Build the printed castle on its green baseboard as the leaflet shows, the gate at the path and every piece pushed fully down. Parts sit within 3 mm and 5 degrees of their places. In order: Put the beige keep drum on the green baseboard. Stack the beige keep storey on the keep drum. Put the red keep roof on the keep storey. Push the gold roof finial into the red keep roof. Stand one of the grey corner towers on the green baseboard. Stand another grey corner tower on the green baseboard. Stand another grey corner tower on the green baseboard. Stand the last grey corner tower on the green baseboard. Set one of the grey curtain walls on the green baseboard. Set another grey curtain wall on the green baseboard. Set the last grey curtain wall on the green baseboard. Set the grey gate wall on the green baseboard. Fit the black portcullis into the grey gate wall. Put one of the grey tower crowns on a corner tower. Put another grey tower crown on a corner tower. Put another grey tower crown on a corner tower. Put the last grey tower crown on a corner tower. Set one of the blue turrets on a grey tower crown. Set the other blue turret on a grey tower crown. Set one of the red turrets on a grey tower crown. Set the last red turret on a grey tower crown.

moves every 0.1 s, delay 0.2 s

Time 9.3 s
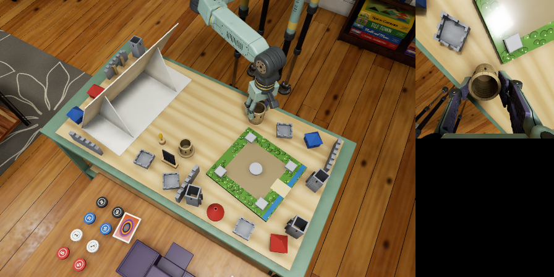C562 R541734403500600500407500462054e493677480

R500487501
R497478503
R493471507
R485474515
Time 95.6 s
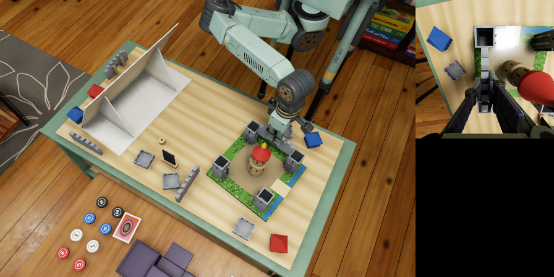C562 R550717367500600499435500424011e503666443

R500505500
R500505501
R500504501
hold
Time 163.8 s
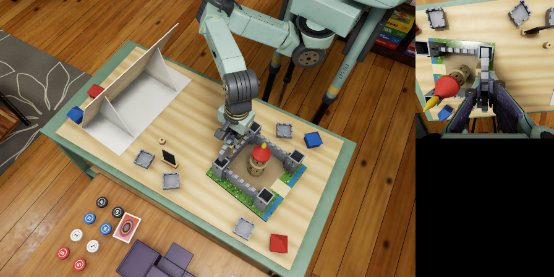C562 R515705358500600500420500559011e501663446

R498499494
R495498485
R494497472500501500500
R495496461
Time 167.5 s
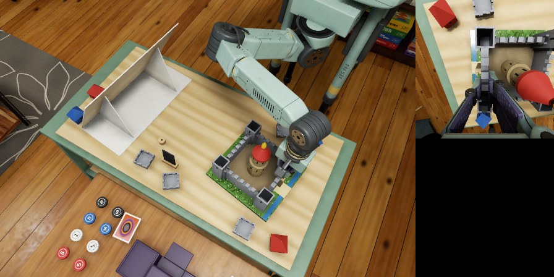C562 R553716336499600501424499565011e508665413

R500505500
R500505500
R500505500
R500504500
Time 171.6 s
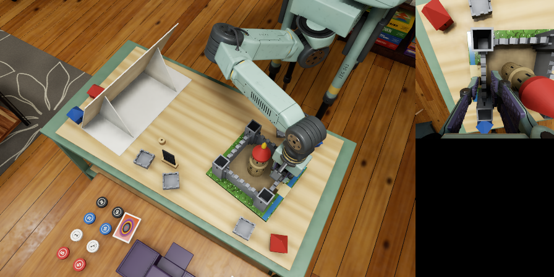C562 R549717334498600500429499570025e508664414

R454499489500519500500
R453500493499519500495
R453500499499519501500
R453499505499519501500
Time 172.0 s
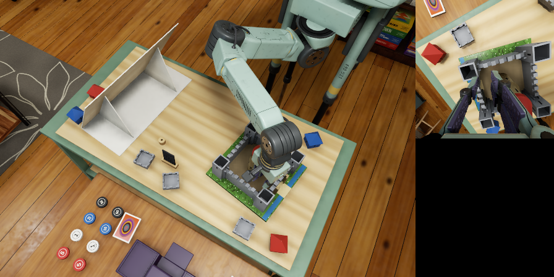C562 R530714329499600501450499587025e507665415

R454499511499519500500
R455500515500519500500
R456500518500519500500
R458499520500519501500
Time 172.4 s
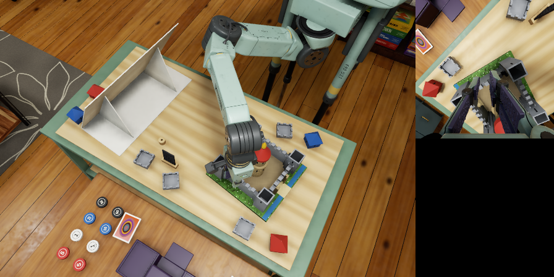C562 R510714332500600500477500597020e505665422

R459499522500519501500
R460499524500519500500
R461500524500519500500
R459500525500519500500
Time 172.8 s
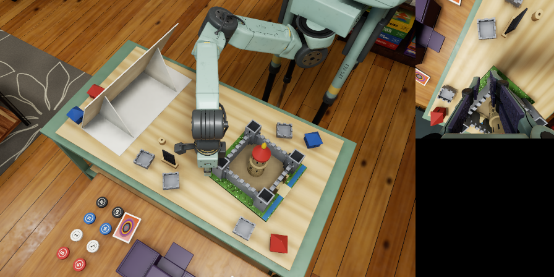C562 R491714341500600500506500600020e503664431

R460500524500518500500
R460502524500518500500
R467511518500516501500e495509510
R472519514500513501500
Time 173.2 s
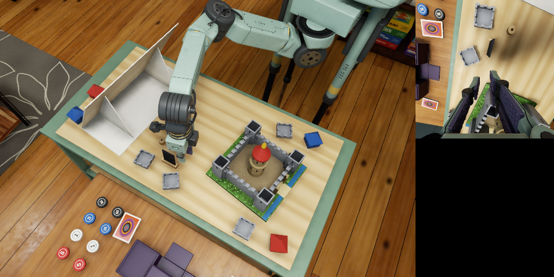C562 R474714352500600500535500594020e501665438

R484520507500507500500
R494514503
R499508501500501501500
R499505500
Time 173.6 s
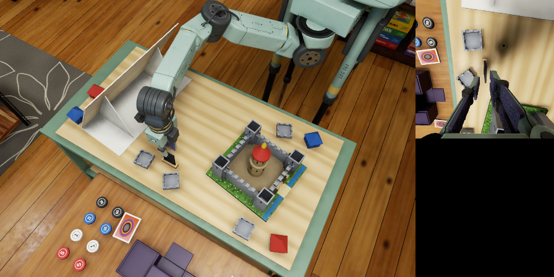C562 R464721357500600500549500587020e499670440

R499502500500500500500
R500501500
hold
hold
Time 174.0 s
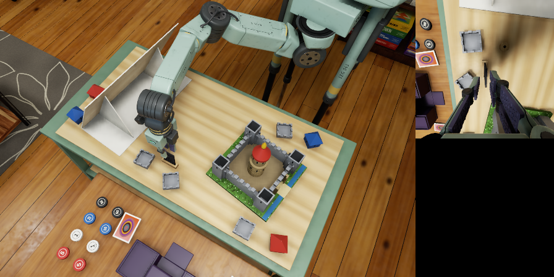C562 R463723357500600500550500587020e499670440

hold
R500502500
R500505500
R500510500
R501513500
R501512500
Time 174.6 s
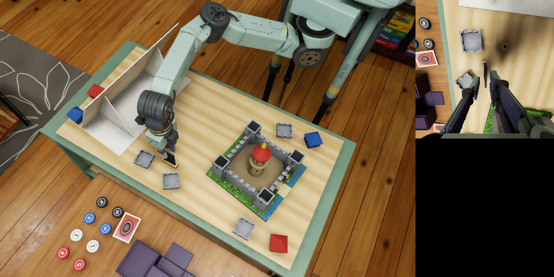C562 R463724357500600500550500587020e498671441

R500508500
hold
R500501500
R500500500500500500480
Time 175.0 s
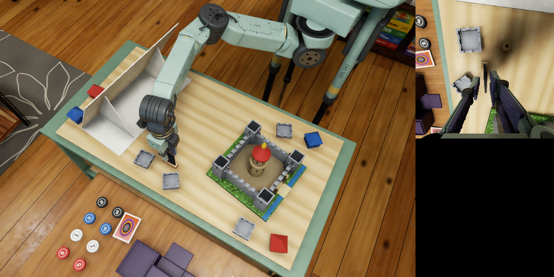C562 R463729358500600500550500587020e498672441

hold
hold
hold
hold
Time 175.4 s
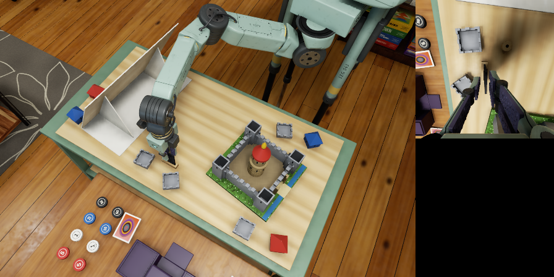C562 R463729358500600500550500587012e498672441

hold
hold
hold
hold
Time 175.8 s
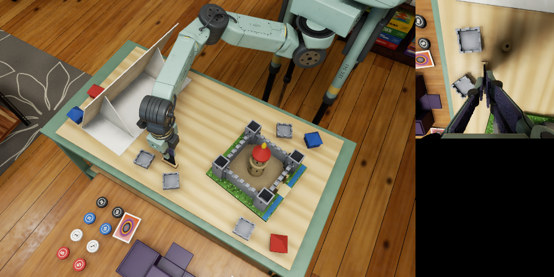C562 R463729358500600500550500587004e498672441

hold
R500493500
R501484499
R503472499500499500500
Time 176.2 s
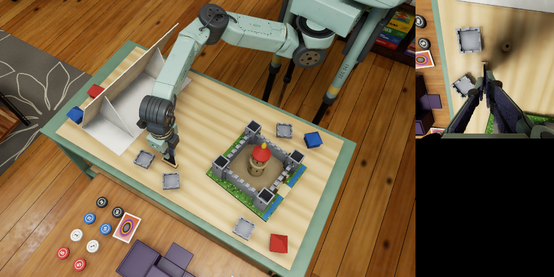C562 R463728358500600500550500587003e498672441

R506463497500497500500
R516464492500492500500
R527472486501487500500
R536476482501484500500
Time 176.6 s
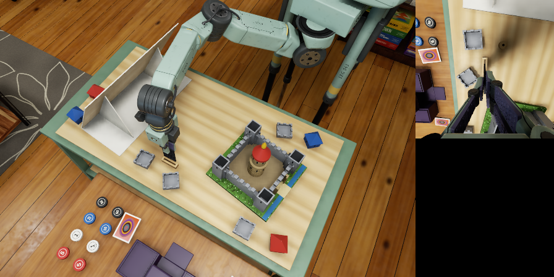C562 R467714356500600499544501590003e501666439

R540479482500482500500
R541479483500481500500
R542480483500481499500
R542487485500481499500
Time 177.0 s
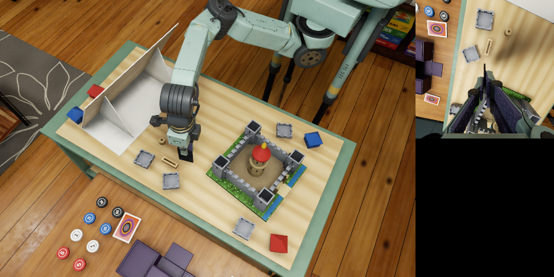C562 R484703348499600500519500598003e504660434

R542492486500481500500
R543495487500481500500e500505488
R544497488500481499500e497512485
R543499490500482499500e500508485
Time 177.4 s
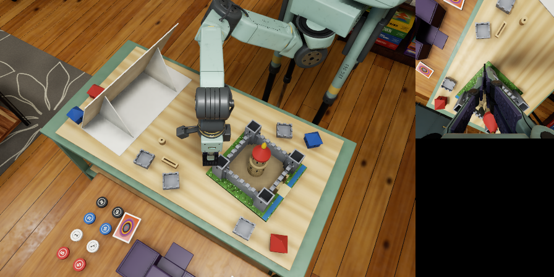C562 R503699341499600500489500599003e505659429

R544498491500481499500e503502485
R544497492500481500500e505499486
R544498493500482500500
R544498495500482499500
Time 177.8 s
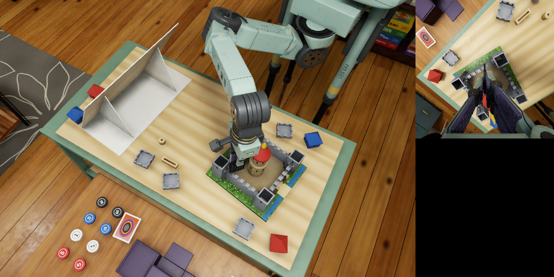C562 R523698337499600500461500592003e506661423

R545498496500481499500
R544499497500481500500
R542503498500483500500
R535514499500486499500
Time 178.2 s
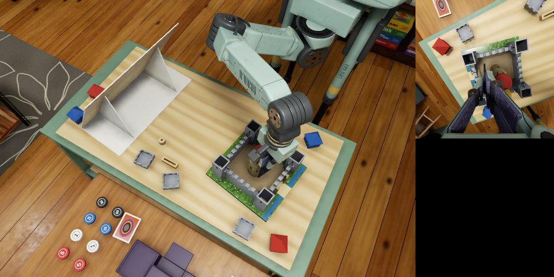C562 R543697335499600500436500577003e510660416

R525524500500489499500
R513522500500494499500
R504515501
R501508501
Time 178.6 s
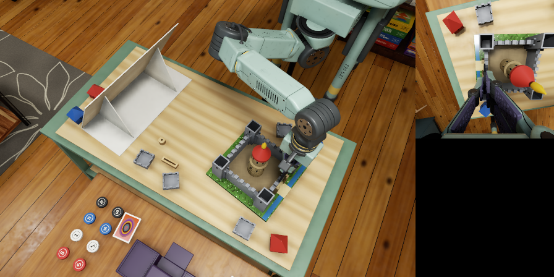C562 R554705335500600500424500565003e510663411

R500504500500500500500
R500502499
hold
R499500500
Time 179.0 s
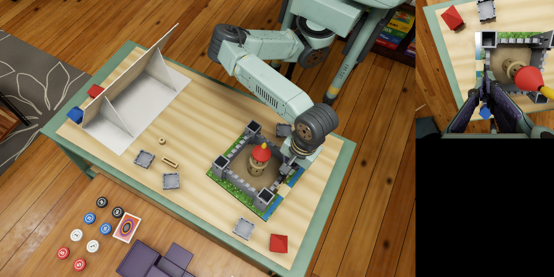C562 R555708335500600500424500565003e509664411

hold
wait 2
R500501500
R500503500500501500500
R500505500
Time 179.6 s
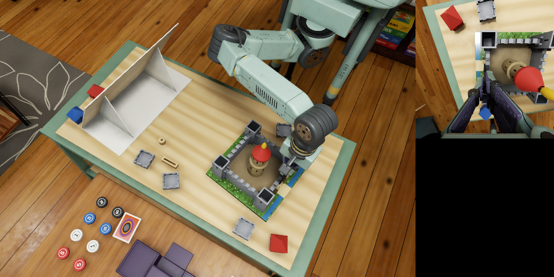C562 R554708335500600500424500565003e509664412

R500506501
R500506501
R500505500
R500505499
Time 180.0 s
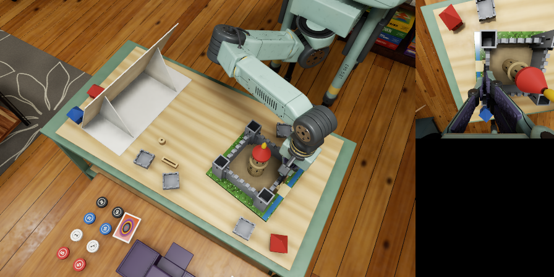C562 R554710335500600500425500566003e509665412

R500506500
R500506500
R500505500
R500505500
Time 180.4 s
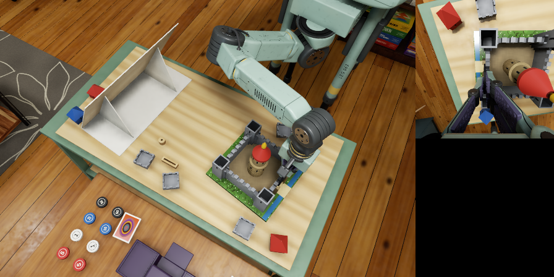C562 R554713335500600500425500566003e508666412

hold
hold
R500500500
hold
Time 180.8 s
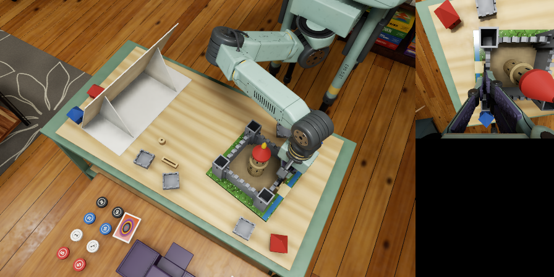C562 R554714335500600500425500566003e508667412

R500501500
R500503500
R500506500
R500512500
R500517500500501500500
R499517500e496510498
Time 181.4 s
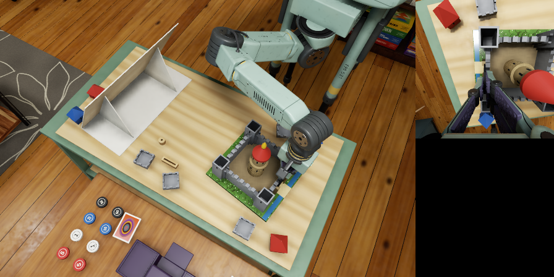C562 R554716335500600500425500566003e507668412

R499515500
R500512500
R500508500
R500505500
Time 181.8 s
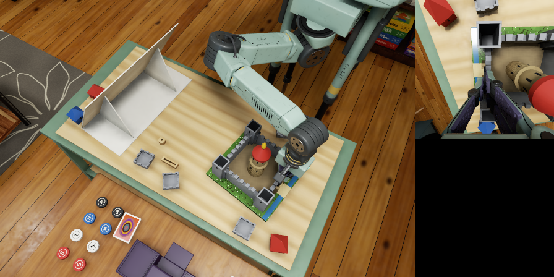C562 R554724335500600500425500566003e506672411

R500504500
hold
hold
R500500500
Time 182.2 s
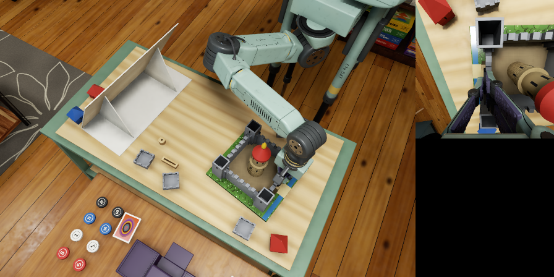C562 R554725335500600500425500566003e506672411

hold
hold
hold
R500500500500500500514
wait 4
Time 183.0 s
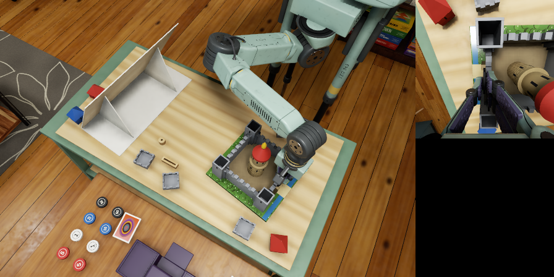C562 R554725335500600500425500566017e506672411

hold
hold
hold
R500494500
R500487500
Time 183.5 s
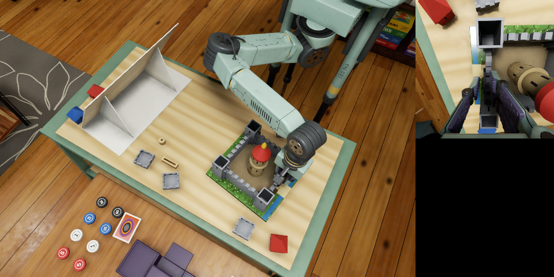C562 R554725335500600500425500566020e506672411

R498476498500499500500
R494468493
R487471485501497500500
R479482476500495501540
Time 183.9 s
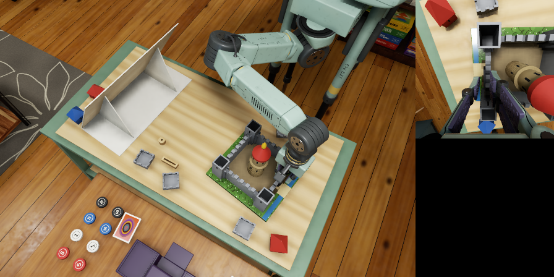C562 R553717334500600500425500566020e508668411

R473498469500495500540
R468510465500494500540
R467516463500493500540
R466518462499493501536
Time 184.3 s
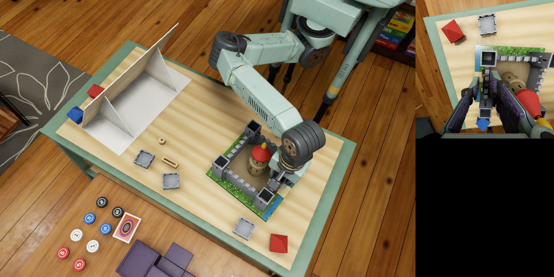C562 R543712323500600501420500560028e511670404

R470522467499494501500
R476527473499495501500
R481535479499496501500
R487539485
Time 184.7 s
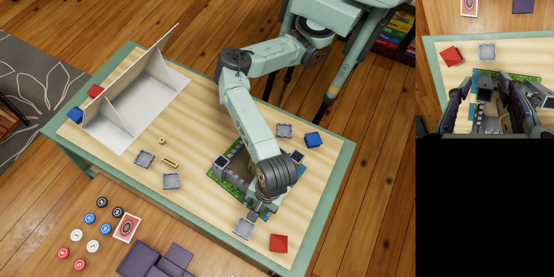C562 R530720308501600501415500552063e515676394

R492530491499499501500
R496518496
R498509499
hold
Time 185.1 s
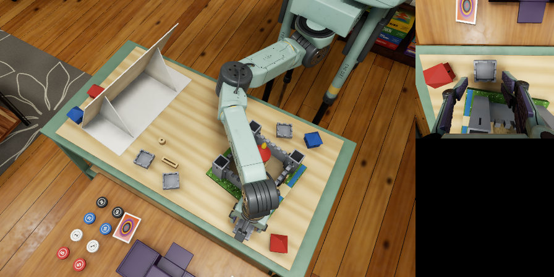C562 R525734303500600501413500550068e515683392

R500502500
hold
hold
hold
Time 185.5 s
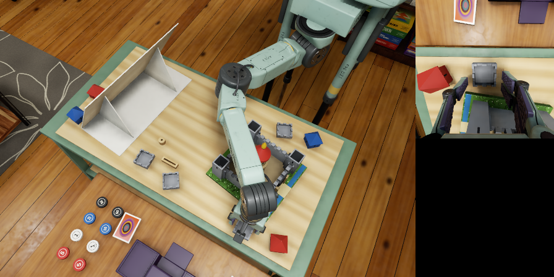C562 R525736302500600500413500550068e514683392

R499502498500499500500
R498506496
R499513496
R499517498500500499500
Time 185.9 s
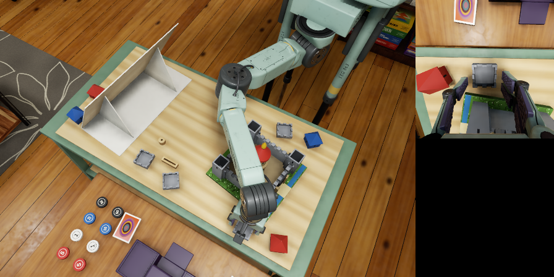C562 R524737302500600500413500549068e515684391

R500515499
R500509500
R500504500
hold
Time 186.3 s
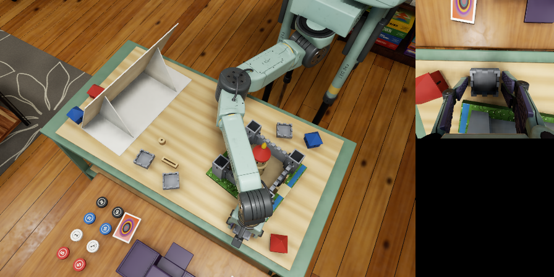C562 R524743301500600500413500549068e514687391

hold
R500500500500500500474
hold
hold
hold
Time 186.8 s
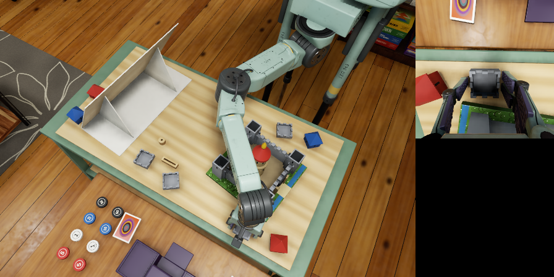C562 R524743301500600500413500549067e514687391

hold
hold
hold
hold
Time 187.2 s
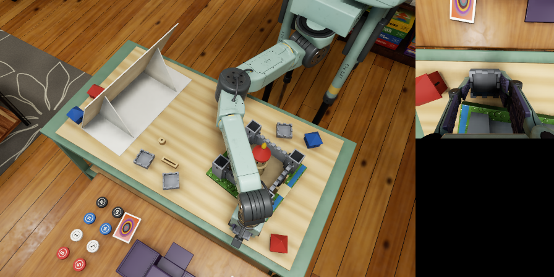C562 R524743301500600500413500549054e514687391

hold
hold
R500494500
R500487500
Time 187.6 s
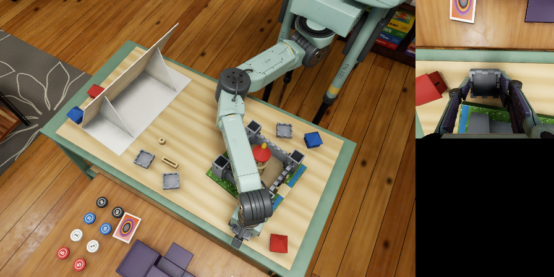C562 R524743301500600500413500549053e514687391

R501475501
R502465502
R502458502500501500500
R503453504
